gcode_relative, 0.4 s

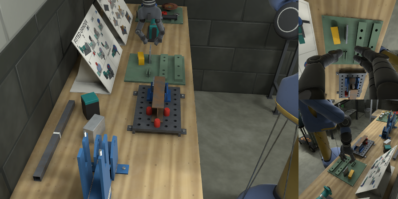R 306 -826 147, -5 5 -100, -80 59 7, 32, tips 0 -28 177, 15 27 178, -15 26 178. Camera 1110 359 868, -45 -66 -61, -84 54 3

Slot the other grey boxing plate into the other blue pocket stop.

G91 G1 X-21.7 Y-35.3 Z-20.6 A-0.3 B-0.1 C0.0 S31.8
